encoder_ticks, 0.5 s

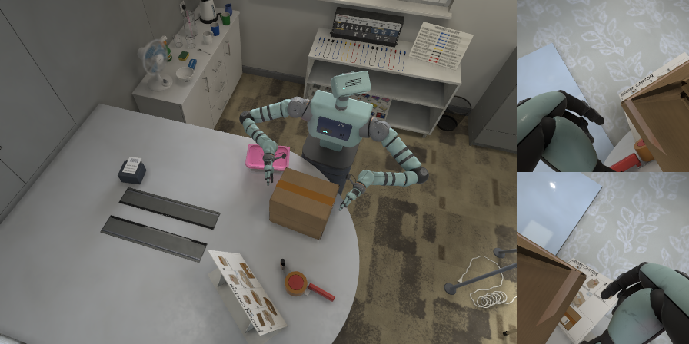R joints 26 69 -29 131 19 -51 96, 492 -212 1253, 64 35 -68, 73 0 69, 42, tips 13 2 105, 13 75 106, 5 37 61. L joints 37 67 -41 132 17 -60 106, 492 173 1254, 64 -34 -68, -73 0 -69, 45, tips 13 0 104, 13 -79 106, 5 -37 62. Torso joints 435. Base. Camera 1410 141 2758, -52 -24 -82, -39 92 -2
2348,2831,1716,3534,2269,1471,3140,42,13,2,105,13,75,106,5,37,61,2472,2812,1576,3551,2241,1363,3250,45,13,0,104,13,-79,106,5,-37,62,435,0,0,2048

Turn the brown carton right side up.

2361,2711,1674,3524,2188,1411,3124,45,13,0,105,13,78,106,5,37,62,2479,2700,1534,3528,2163,1303,3248,45,13,0,104,13,-80,105,5,-37,63,435,0,0,2048
